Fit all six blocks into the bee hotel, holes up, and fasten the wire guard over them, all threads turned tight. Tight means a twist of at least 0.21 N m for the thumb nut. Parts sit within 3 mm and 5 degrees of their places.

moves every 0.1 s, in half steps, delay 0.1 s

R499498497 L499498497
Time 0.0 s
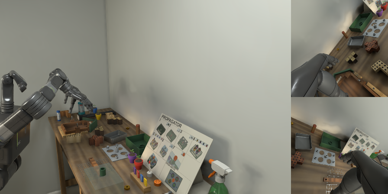C514 R407608592500600500600500509096t515488623i521606624m504606625r487607622l472604602e381576511 L372618678500600500400500491096t515512623i521394624m504394625r487393622l472396602e303620715

hold
L501498498
L502498501
L504498502498500499500
L505500503496498500500
L509502505494498499500
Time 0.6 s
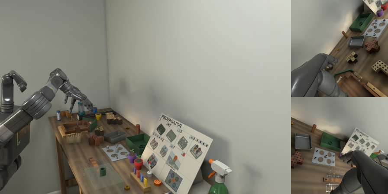C514 R407608591500600500600500509096t515488623i521606624m504606625r487607622l472604602e381576511 L372618678500600499400500491096t515512623i521394624m504394625r487393622l472396602e303621715

L511502506
L513502505496500500500
Re500500500 L517502507494498499500e511514501
L520504506492498498500e515520501
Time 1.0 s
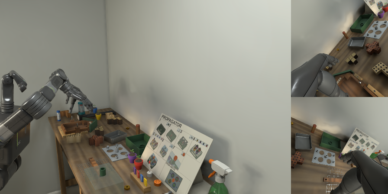C514 R407608592500600500600500509096t515488623i521606624m504606625r487607622l472604602e381576511 L374619679500600496400500491096t515512623i521394624m504394625r487393622l472396602e303622715

L522504505492500498500e520522501
L528506503493500501500e521516502
L528504503494500499500e521510500
L531504501496500500500e524510502
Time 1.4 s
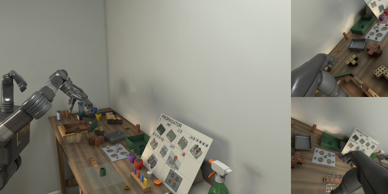C514 R407608592500600500600500509096t515488623i521606624m504606625r487607622l472604602e381576511 L378620681501600491401500490096t515512623i521394624m504394625r487393622l472396602e306625716

L532504499496502500500e525508500
L535502498496502500500e528504499
L536502497e528502499
L535500494498502499500e526494498
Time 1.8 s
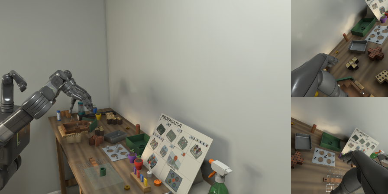C514 R407608592500600500600500509096t515488623i521606624m504606625r487607622l472604602e381576511 L385622681501599487400499491096t515512623i521394624m504394625r487393622l472396602e311626715

L535498494501504498500e523494499
L535498494503504499500e522486498
L535498494504502500500e524482497
L532494495504500500500e522482498
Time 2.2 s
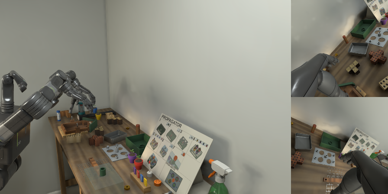C514 R407608592500600500600500509096t515488623i521606624m504606625r487607622l472604602e381576511 L393622681500599487400499493096t515512623i521394624m504394625r487393622l472396602e318624715

L530494495504500500500e520480497
L527492496506500501500e520478497
L526490498507500499500e515476497
L522490501509500500500e512478499
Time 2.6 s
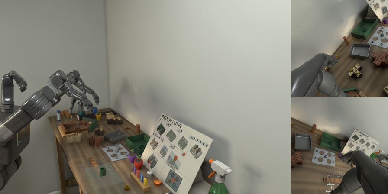C514 R407608592500600500600500509096t515488623i521606624m504606625r487607622l472604602e381576511 L398622680500599490400499493096t515512623i521394624m504394625r487393622l472396602e321621714

L520490501507500499500e511478497
L515490501507498499500e507480499
L512490502507498499500e505482498
Re498498504 L510490503507498499500e504482497
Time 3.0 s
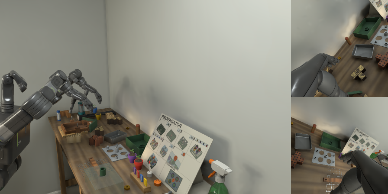C514 R407608592500600500600500509096t515488623i521606624m504606625r487607622l472604602e381576511 L403620681500600495400499492096t515512623i521394624m504394625r487393622l472396602e324616713

L508492502507498499500e502484496
L506494501e501488498
L504492500503498499500e501492498
L502494501
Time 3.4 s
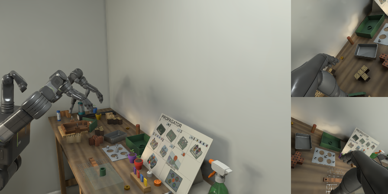C514 R407608592500600500600500509096t515488623i521606624m504606625r487607622l472604602e381576511 L405619682500600499400500491096t515512623i521394624m504394625r487393622l472396602e324613713

hold
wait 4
L497496496
L496494495
hold
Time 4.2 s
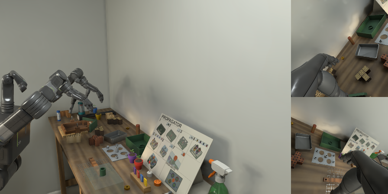C514 R407608592500600500600500509096t515488623i521606624m504606625r487607622l472604602e381576511 L405619683500600499400500491096t515512623i521394624m504394625r487393622l472396602e324613713

hold
hold
B497501500
B487504500
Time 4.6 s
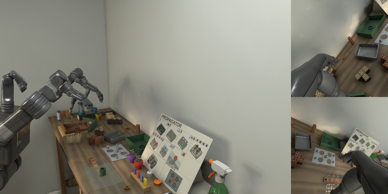C514 R407608592500600500600500509096t515488623i521606624m504606625r487607622l472604602e381576511 L405618682500600499400500491096t515512623i521394624m504394625r487393622l472396602e324613713

B472509500
L488494498501500498500 B458514500
L484492500 B450517500
B451517500
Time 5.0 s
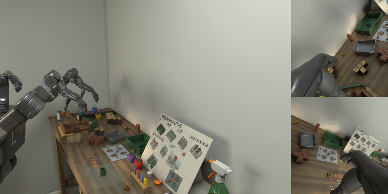C514 R391608595500600500600500509096t515488623i521606624m504606625r487607622l472604602e365575515 L389618686500600500400500491096t515512623i521394624m504394625r487393622l472396602e308613717

B460514500
B475509500
hold
hold
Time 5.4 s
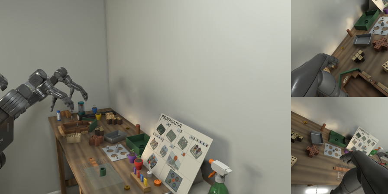C514 R378608599501600499600499509096t515488623i521606624m504606625r487607622l472604602e353576517 L376618689501600500400501491096t515512623i521394624m504394625r487393622l472396602e297613720

hold
hold
hold
hold
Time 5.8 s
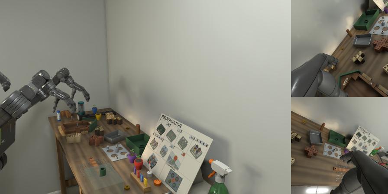C514 R380609598500600500600500509096t515488623i521606624m504606625r487607622l472604602e354576518 L378618689500600500400500491096t515512623i521394624m504394625r487393622l472396602e297613719

hold
hold
hold
hold
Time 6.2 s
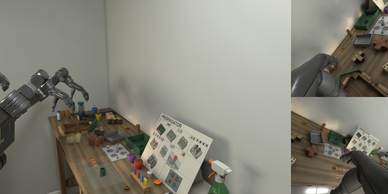C514 R380609598500600500600500509096t515488623i521606624m504606625r487607622l472604602e354576518 L378618689500600500400500491096t515512623i521394624m504394625r487393622l472396602e297613719

hold
hold
Li501500500r500505501
Lm501500500r500528499l501515506
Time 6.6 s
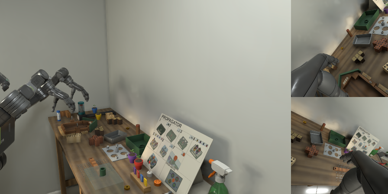C514 R380608598500600500600500509096t515488623i521606624m504606625r487607622l472604602e354576518 L378618689500600500400500491096t515512623i521394624m504394625r487393622l472396602e297613720

Li502500500m502500500r501560478l505546502
Lr502558452l507563477
Lr504532448l506546454
Lr502507468l503516460
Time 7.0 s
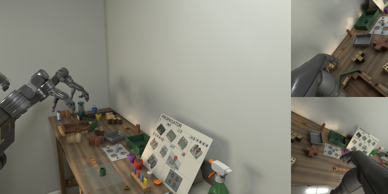C514 R380608598500600500600500509096t515488623i521606624m504606625r487607622l472604602e354576518 L378618689500600500400500491096t515512623i523394624m506394625r490460578l478461582e297613720

Ll501500482
Lr500500498l500499494
L494498503t500496501i500507501m500504500r500500499l501500496
L483502523500498500500t500490501i500513501m500510500
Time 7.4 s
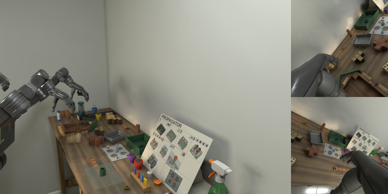C514 R380608598500600500600500509096t515488623i521606624m504606625r487607622l472604602e354576518 L378618689500600500400500491096t515512623i523395624m506394625r490460567l478461562e297613720

L468506551500494500500t500489501i501514501m500512500
L448510584500490500500t500487500i501511500m500512500
L434514606500486500500t500488500i500511500m500512500
L427516620500484500500t500488500i500511500m500512500
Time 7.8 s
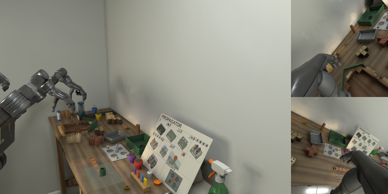C514 R380608598500600500600500509096t515488623i521606624m504606625r487607622l472604602e354576518 L369621704500600500401500485068t515495624i524414626m506410625r490460566l479461560e286618722

L426516621500482500500t500487500i500511500m500512500
L427516620500480500500t500490500i500505500m500506500
L427516620502478501500t500497500i500503500m500505500
L426516621502478501500t500498500m501504500
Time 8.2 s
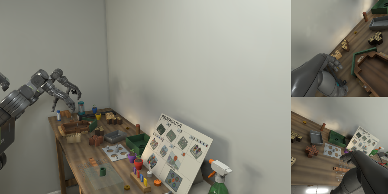C514 R380608598500600500600500509096t515488623i521606624m504606625r487607622l472604602e354576517 L355624727500600499404500472046t515483624i524423626m506421625r490460566l479461560e271623722

L426518621502478501500t500495499i500505499m500504499r500500499l500500499e448522495
L426518621500480500500t499500500i500501500m500501500r500499500l499500500e458522493
L428518622502480501500t499500500l500500501e468518492
L428518622502482501500t500501500l500500501e476510494
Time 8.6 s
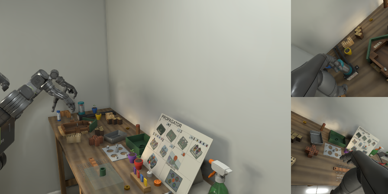C514 R380608598500600500600500509096t515488623i521606624m504606625r487607622l472604602e354576517 L341628752500600499409500459042t515482624i524425625m506424625r490460566l478461560e262627720

L434534610502484501500l501500500e476510494
L447564585501488498500e465516493
L464592558
L482602525
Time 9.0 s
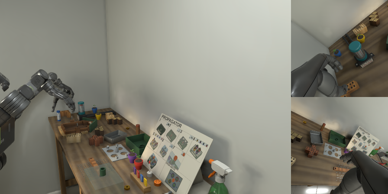C514 R379608598500600500600500509096t515488623i521606624m504606625r487607622l472604602e354576517 L331640770500600499412500452042t515482624i524425626m506424625r490459566l479461560e256630719

L495596504502498501500
L500572496
L502544496
L501520498
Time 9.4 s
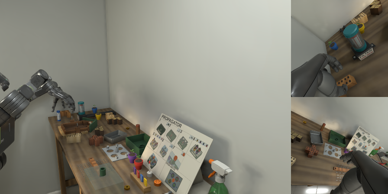C514 R379608598500600500600500509096t515488623i521606624m504606625r487607622l472604602e354576517 L330655771500600500413500451042t515482624i524425626m506424625r490459566l479461560e250632716

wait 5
L501496498
hold
hold
hold
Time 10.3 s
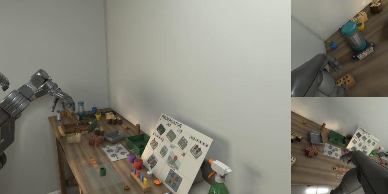C514 R379608598500600500600500509096t515488623i521606624m504606625r487607622l472604602e354576517 L330656771500600500413500451042t515482624i524425626m506424625r490459566l479461560e250632716

L500508500
L499520502
L498532504
L498536504e496510500
L500536500e496510500
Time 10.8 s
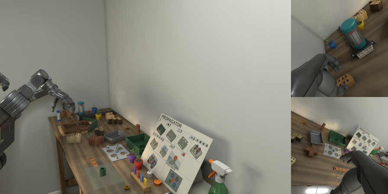C514 R379608598500600500600500509096t515488623i521606624m504606625r487607622l472604602e354576517 L330661772500600500413500451042t515482624i524425626m506424625r490459566l479461560e249632716

L501530498t500498501i500504500m500503500e496508500
L501520498t500496501i500506500m500505500e496502500
L499514497t500495500i500506500m500505500e497502501
Lt500494500i500506500m500505500e500502500
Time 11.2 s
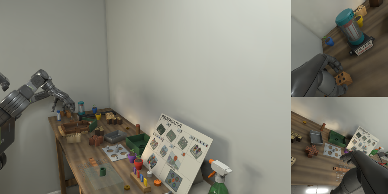C514 R379608598500600500600500509096t515488623i521606624m504606625r487607622l472604602e354576517 L330667772500600500413500451036t515479625i524429626m506428625r490459566l479461560e248634715

Lt500495500i500506500m500505500
Lt500495500i500506500m500505500
Lt500500499i500501500m500505500
Lm500505500
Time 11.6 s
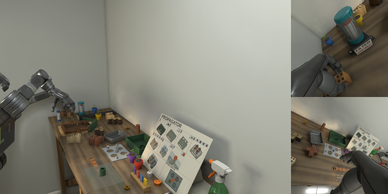C514 R379608598500600500600500509096t515488623i521606624m504606625r487607622l472604602e354576517 L330667772500600500413500451027t515475625i524434626m506433625r490459566l479461560e248634715

Lt500493499i499505499m500502499
Lt501481496i499510497m500505497r500500497l500500498
Lt503473492i498514496m500509496l500500497
Lt503472491i498515495m500511495r500500497
